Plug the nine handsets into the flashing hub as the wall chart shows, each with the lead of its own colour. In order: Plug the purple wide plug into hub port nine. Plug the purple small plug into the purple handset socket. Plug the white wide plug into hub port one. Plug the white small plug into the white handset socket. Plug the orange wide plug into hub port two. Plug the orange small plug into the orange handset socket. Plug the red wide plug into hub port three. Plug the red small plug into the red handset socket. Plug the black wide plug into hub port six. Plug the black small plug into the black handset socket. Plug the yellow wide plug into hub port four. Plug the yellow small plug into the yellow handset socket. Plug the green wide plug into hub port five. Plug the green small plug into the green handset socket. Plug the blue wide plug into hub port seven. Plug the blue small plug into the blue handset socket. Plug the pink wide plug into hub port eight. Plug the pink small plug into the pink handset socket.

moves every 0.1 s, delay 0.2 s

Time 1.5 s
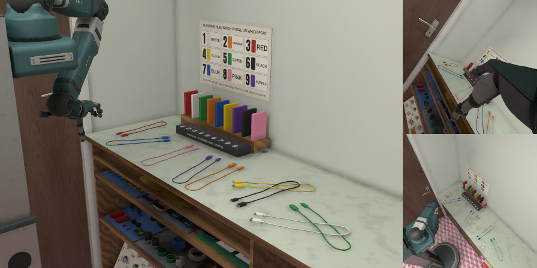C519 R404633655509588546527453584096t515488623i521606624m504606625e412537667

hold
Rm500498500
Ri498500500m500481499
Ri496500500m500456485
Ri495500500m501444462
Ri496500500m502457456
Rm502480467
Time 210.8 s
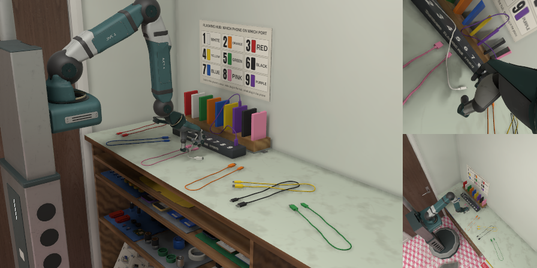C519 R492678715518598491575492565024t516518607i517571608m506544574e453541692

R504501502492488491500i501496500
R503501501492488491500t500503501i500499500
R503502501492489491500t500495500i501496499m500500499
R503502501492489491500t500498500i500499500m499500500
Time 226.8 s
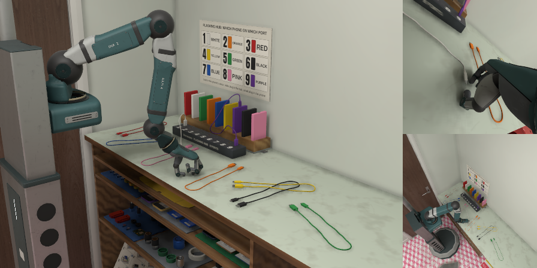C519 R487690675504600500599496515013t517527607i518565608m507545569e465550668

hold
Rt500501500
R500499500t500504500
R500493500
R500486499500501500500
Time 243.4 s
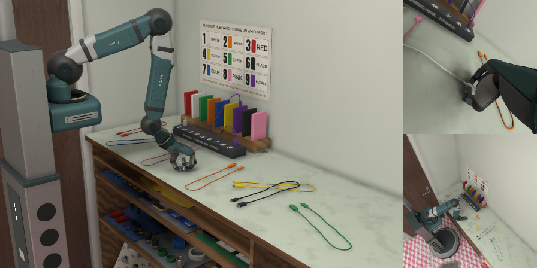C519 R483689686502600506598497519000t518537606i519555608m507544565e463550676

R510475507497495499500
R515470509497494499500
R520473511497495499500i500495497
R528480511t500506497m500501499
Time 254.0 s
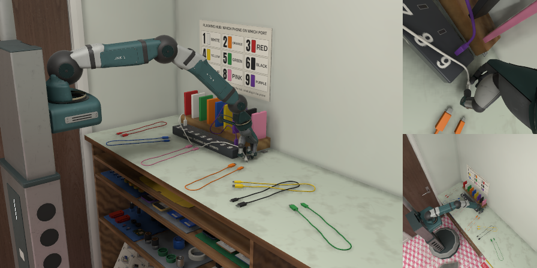C519 R543687710484593466571534562008t517530606i518562607m507544571e468573684

hold
hold
R499499502
R498499503t500505500i500495500
R498499502
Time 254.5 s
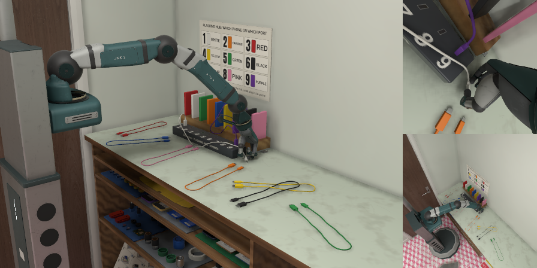C519 R543687710484593466571534562009t517530606i518564608m507544574e468573684

hold
Ri501495500
Rt500498499i500499499
Rt500500498i500497498m500500498
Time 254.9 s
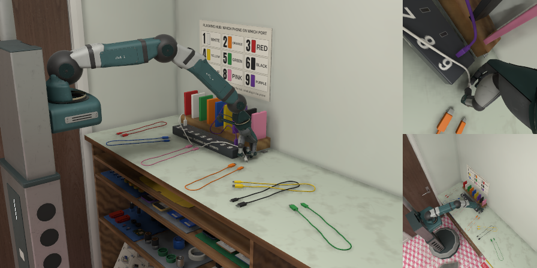C519 R542687711484593467571534562003t517534607i518559608m507544574e467572685

Rt500501498i500498498m500500497
Rt501503499i501497499
Rm500500497
Rm500500497
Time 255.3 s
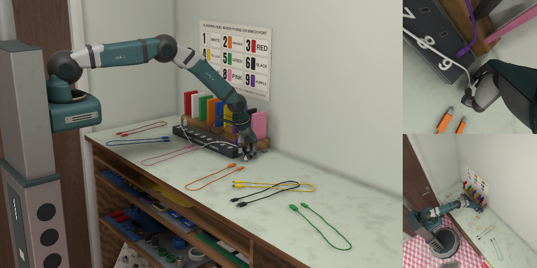C519 R542687711484593467571534562002t517533605i519558607m507544571e467572685

Rt500503499i500497499m500500497
R500498500t500504498i500496498m500500497
R499490500503505497500t500508496i501492496m500500497
R497482499507511493500t501512494i502488494m500500497
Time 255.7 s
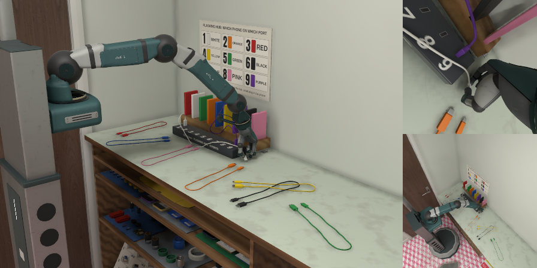C519 R542687711484593467571534562002t518534606i518558607m507544568e467572685

R496475498509514492500m500500497
R496472498509513493500t501513493m500501498
R498464498507510495500i503488493m500501498
R499456500504506497500
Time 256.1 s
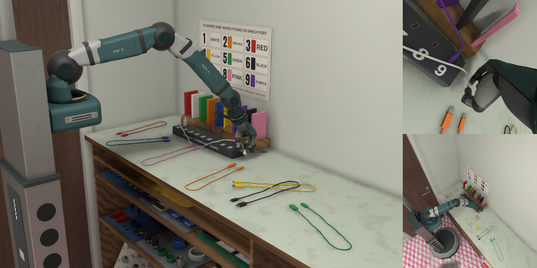C519 R541679711489597478582521552002t518534606i518557608m507544565e466562684

R498450504502502499500
R495448510501500500500
R492452520502499500500
R489456529503499499500
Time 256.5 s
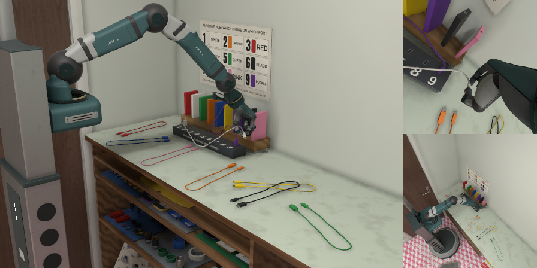C519 R540660712492598485587514547002t517534606i518557608m507545563e460546682

R487461535503498500500
R486464538503498500500
R485465540503498500500
R485466540504498499500
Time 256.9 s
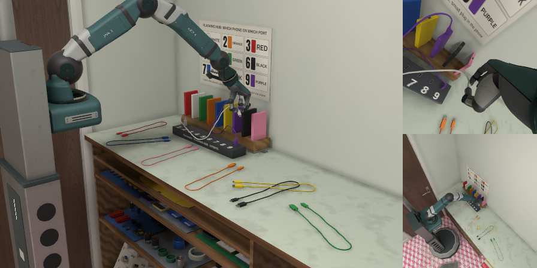C519 R535641724493599488586512550002t517534606i519557608m507545563e452534684

R484469542504498499500
R483474545504498500500
R482482548505498500500
R482490550505498500500
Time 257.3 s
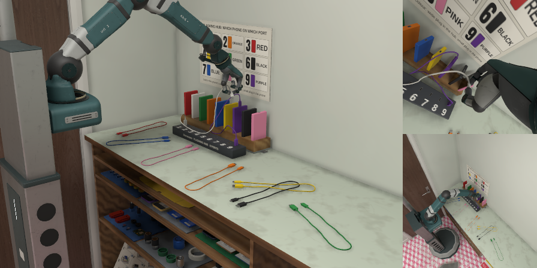C519 R529627742495600494585508553002t517534606i519557608m507545563e444528688

R480496551505498500500
R480499552506498500500
R480500552506498500500
R480500552506498501500
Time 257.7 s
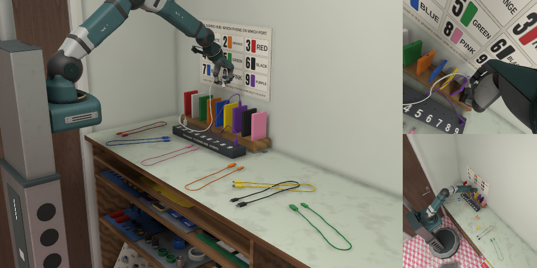C519 R521623763495600501583504556002t517534606i519557608m507545563e440528695

R480500552506498501500
R480501552506498501500
R480500551506498501500
R480500551506499501500
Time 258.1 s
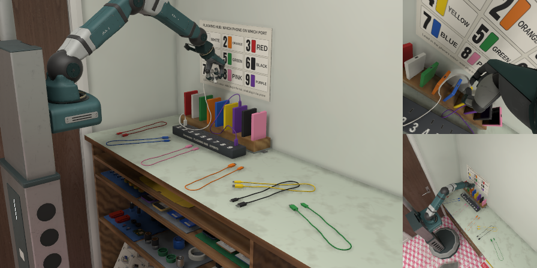C519 R512623788493599510581500559002t517534606i519557608m507545563e437535706

R480500551506499501500
R480502551506499502500
R481511548506499502500
R484521542505499501500
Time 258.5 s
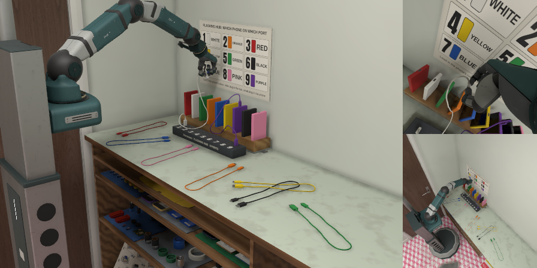C519 R504623807491598517580497560002t517534606i519557608m507545563e436541713

R489532529504500501500
R493538516
R497535507502500500500
R498527504
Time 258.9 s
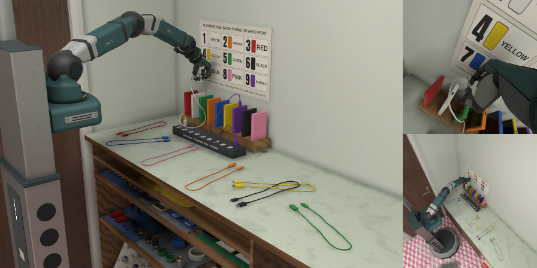C519 R498634823488597522580496560002t517534606i519557608m507545563e435555722

R499515502t503513493
hold
hold
hold
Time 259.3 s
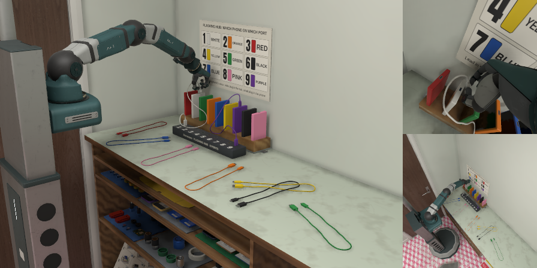C519 R497644825488597523580495560002t518534606i519557608m507545563e435564725

R500500500
hold
R498500503
R493499509501500501500
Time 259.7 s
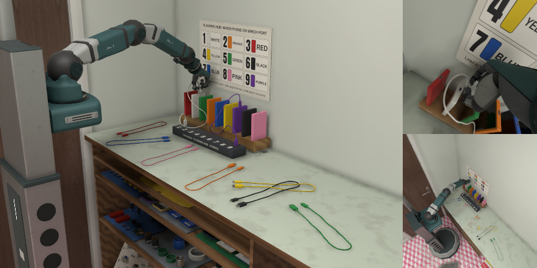C519 R497644825488597523580495560002t519534606i519557608m507545563e435563725

R491500512502500501500
R492501511
R495503507501500501500
R497504503
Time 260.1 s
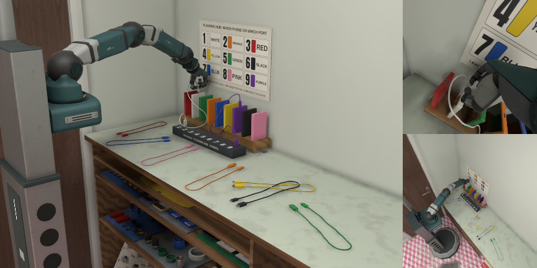C519 R495644828487596525580495560002t519534606i519557608m507545563e434565726

R499504500
R501503498
R503503496
R503503495499500500500
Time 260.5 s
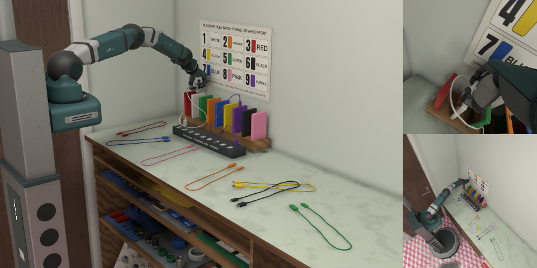C519 R494645829487596525580495560002t519534606i519557608m507545563e434567727

R503503495
R504503495
R503502496
R502502497t499513494
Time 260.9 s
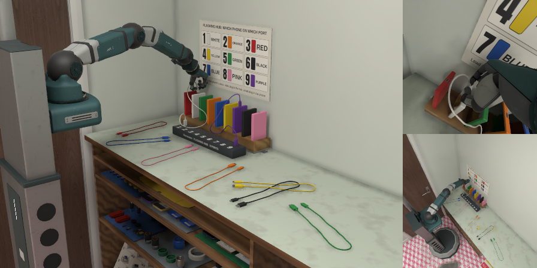C519 R495645828487596525580495560002t520534606i519557608m507545563e434566726

hold
hold
hold
R502503499t499511495
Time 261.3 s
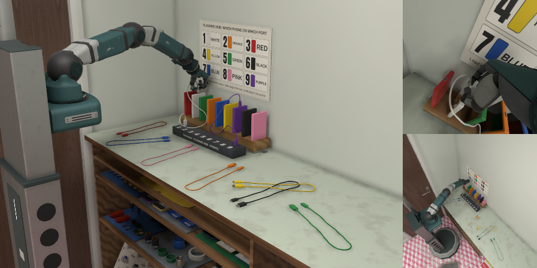C519 R495645827487596525580495560002t519534606i519557608m507545563e434566726

R502503498t499510495i502490494
R503504498
R503504498500500500500t499509496i502491495
R502503497
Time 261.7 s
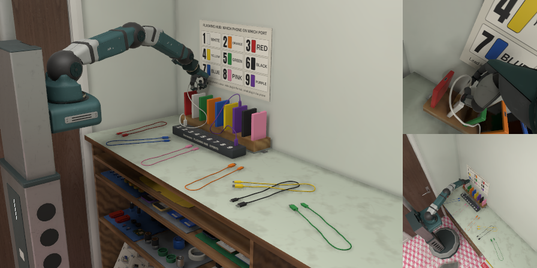C519 R495645827488596525580495560002t519534606i519557608m507545563e435566726

R502503498t499508496
R501503499
R500504500i500492496
R500504501
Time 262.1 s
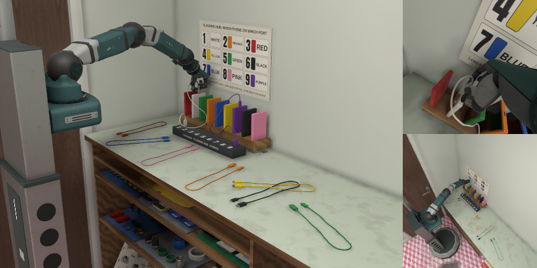C519 R496645827488596525580495560002t519534606i520557608m507545563e435566725

R500504501
hold
R500505500
hold
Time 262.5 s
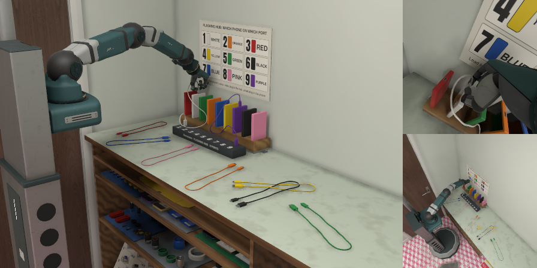C519 R496645827488596525580495560002t518534606i518557608m507545563e435566726

hold
hold
hold
hold
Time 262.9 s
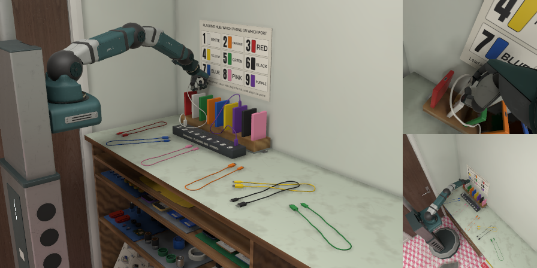C519 R495645827488596525580495560002t518534606i518557608m507545563e435566726

hold
hold
hold
hold
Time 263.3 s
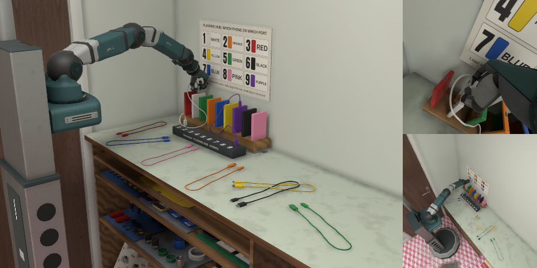C519 R495645827488596525580495560002t518534606i518557608m507545563e435566726

hold
hold
hold
hold
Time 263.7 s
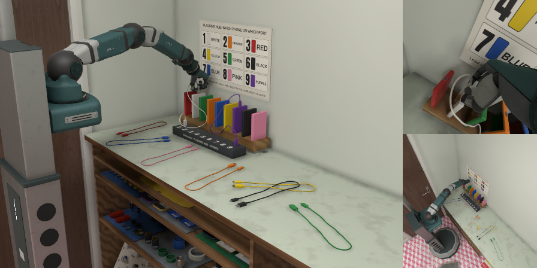C519 R495645827488596525580495560002t518534606i518557608m507545563e435566726

R501504499499499499500t500509496i502490495
R502505498498498499500t500515493i503486491
R502507498t500516492i503485490
R501510498i503484490
R501510498
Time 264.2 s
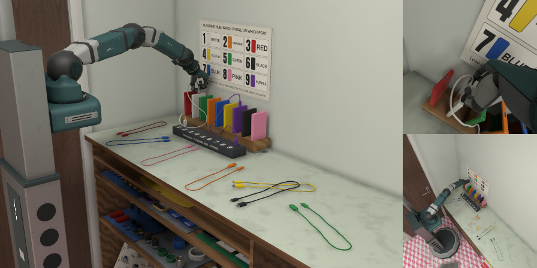C519 R496646827488597523579495561002t518534606i519557608m507545563e435567726

R501510498t501516492
hold
R501509499
R501509498
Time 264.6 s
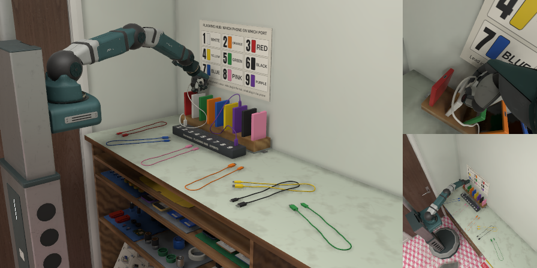C519 R496646826488597523579495561002t518534606i519557607m507545563e435567726

hold
R501508498
R501508499499499500500
R500507500
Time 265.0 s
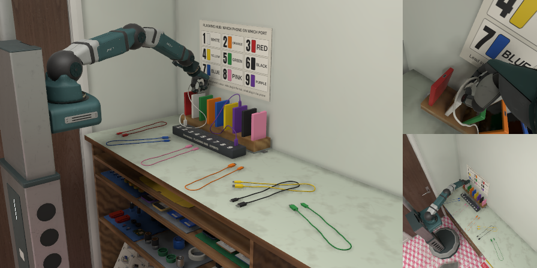C519 R496647826489597523579494561002t518534606i519557607m507545563e435567726

R499507501
hold
hold
hold
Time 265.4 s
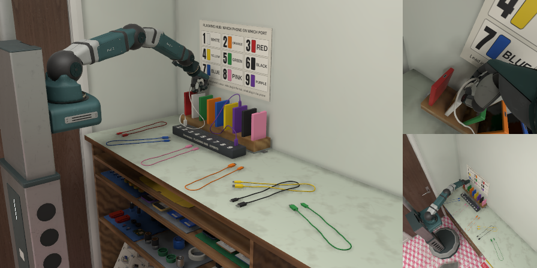C519 R496647826489597523578494562002t518534606i519557607m507545563e435567726

R500505500502503502500
R500504500504506504500
R500505500
R500507500
R500508500
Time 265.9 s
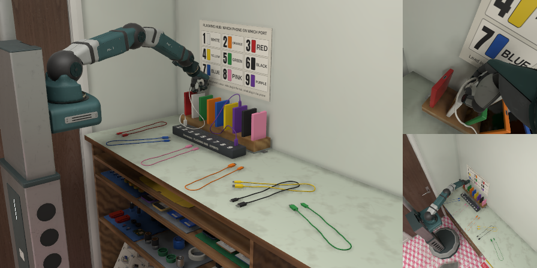C519 R496647827487596527581495558002t518534606i519557608m507545563e435566726

R501509499
R501510499
R500511500
R500512500
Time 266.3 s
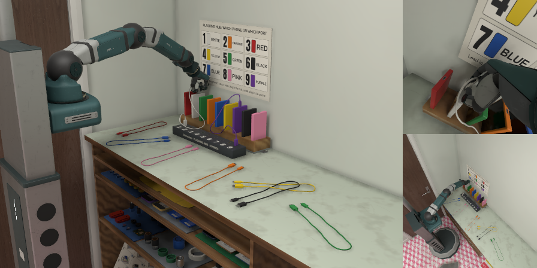C519 R496647827487595528582495557002t518534606i519557607m507545563e435567726

hold
hold
hold
hold
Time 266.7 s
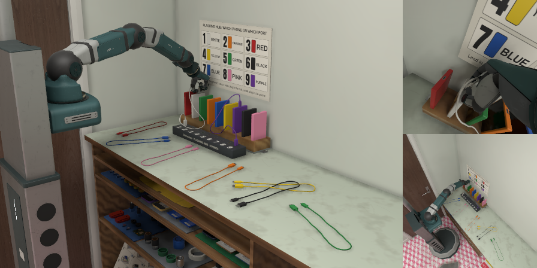C519 R496647826487595528582494557002t518534606i519557607m507545563e435567726

hold
hold
hold
hold
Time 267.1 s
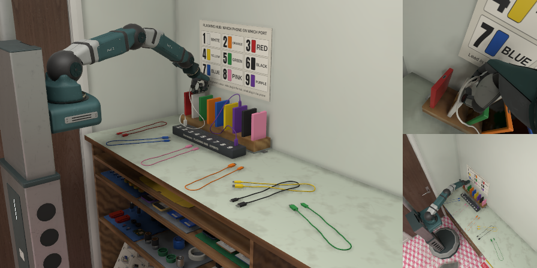C519 R496648827487595527582495557002t518534606i519557607m507545563e435567726

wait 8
R499503500499499500500
R499500500
R499499501499499500500
R499498501
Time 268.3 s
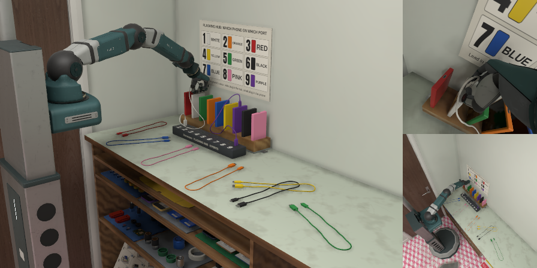C519 R496648827487596527581495558001t518535606i519556607m507545563e435567726

R499498501
R499499502
R498500502
hold
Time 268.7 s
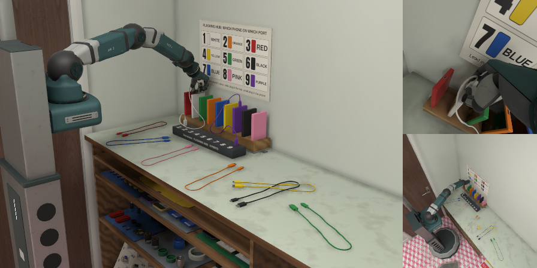C519 R496647827487596526581495558001t518535606i519556608m507545563e435567726

R498501502t503516491
R498502502
hold
R499503502
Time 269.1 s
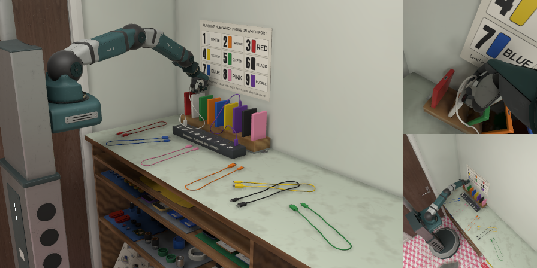C519 R495647827487596526581495558001t517535606i519556608m507545563e435567726

hold
hold
R499504501500499499500
R499505500
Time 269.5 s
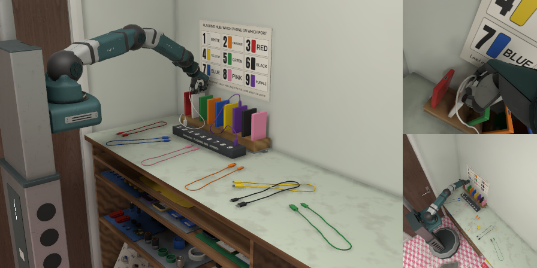C519 R495647827487596526581495558001t517534606i519556608m507545563e435568726

R499506500499499500500
R500507500
R499509501
R499510501
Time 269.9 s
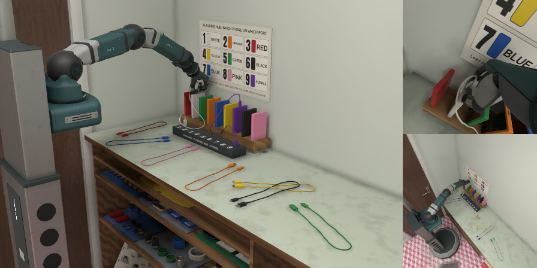C519 R496647827487596526580495559001t518534606i519557608m507545563e435568726

R499510501
R499510501
R499511501
Rt503516492
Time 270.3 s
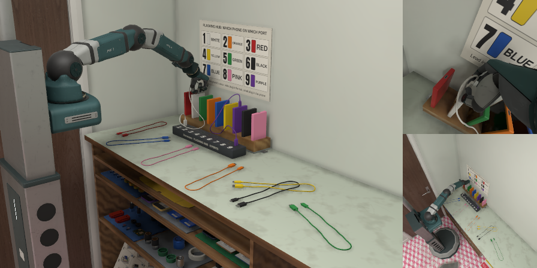C519 R495648827488596526580494559001t518534606i519557608m507545563e435568726

R499511501
hold
R499511501
hold
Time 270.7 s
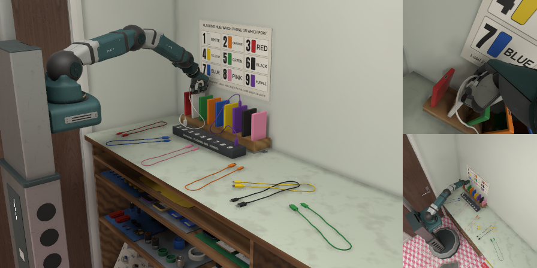C519 R495649827487596526580494559002t519534606i519557607m507545563e435569726

hold
R500504500499499500500
R500501500t502512495i502488493
R500500500499499500500t500504498i500496498
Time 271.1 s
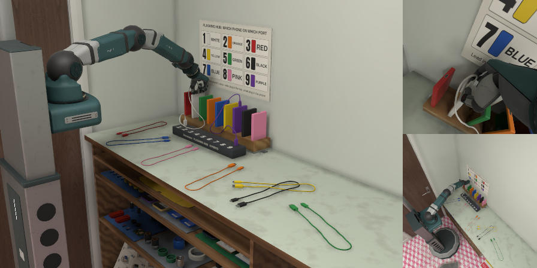C519 R495649827488596526580494559002t519534606i519557608m507545563e435569726

Rt500499500i500501500
Rt500497500i500503500
hold
hold
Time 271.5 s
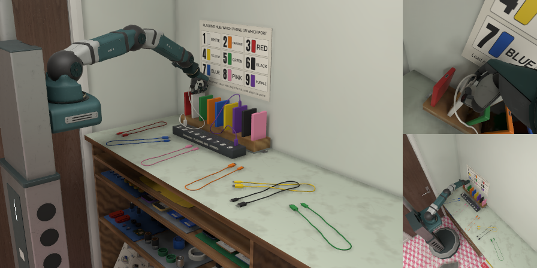C519 R495648827488596524580495560003t518533606i519558608m507545563e435568726

R502499500t500500499
R504495495499500500500t500501500
R506488490i500502500
R502477487499500500500i501502500
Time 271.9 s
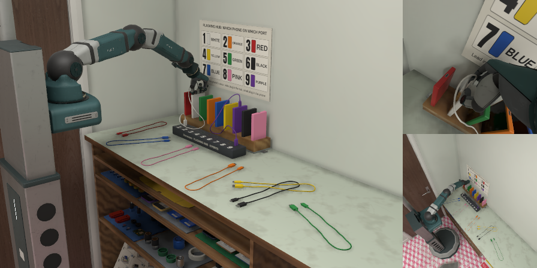C519 R495648827488596524579495560005t518531606i519559608m507545563e435568726

R496468486t500495500i501509500m500500501
R492462485500500500500t499495500i499507500m500499505
R494461482500501500500m500498507
R501472469500504501500m499498508
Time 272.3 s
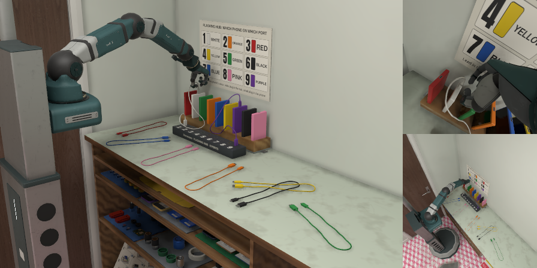C519 R496638821489597524580495560009t518530606i519564608m507545564e434557723

R508485455501507501500i499500500m499500506
R512494448501508501500
R512497447500508501500m500501502
R513500447500509502500
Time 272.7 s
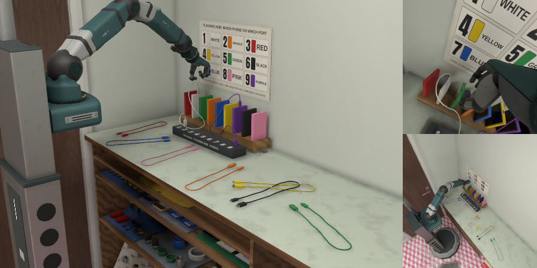C519 R498627803490596527585494553013t518527606i517567608m506543573e432536712

R513503447501509501500m500500501
R513508447501509501500
R513512448500509501500
R513515449501509501500
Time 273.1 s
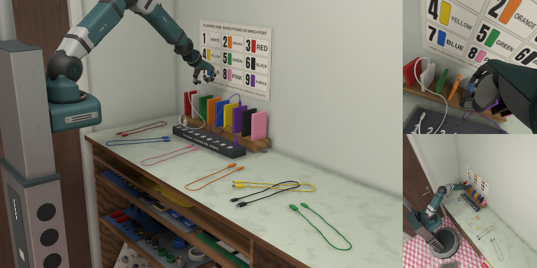C519 R502628784492595529590494543013t518527606i517567608m506544574e432528704

R513516449501510501500
R513516449501510501500
R512516449501510501500
R512516449501510501500
